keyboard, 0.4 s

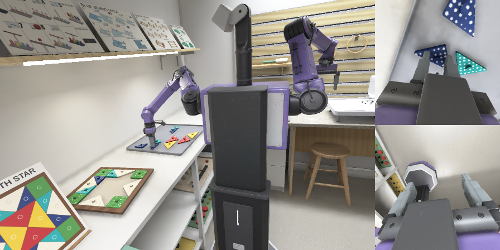R 709 241 1119, 0 100 0, 92 0 -40, 94. L -288 534 1274, 0 100 0, 5 0 100, 32. Base. Camera 564, -3 32 95, 99 11 0

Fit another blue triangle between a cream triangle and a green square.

L> x32
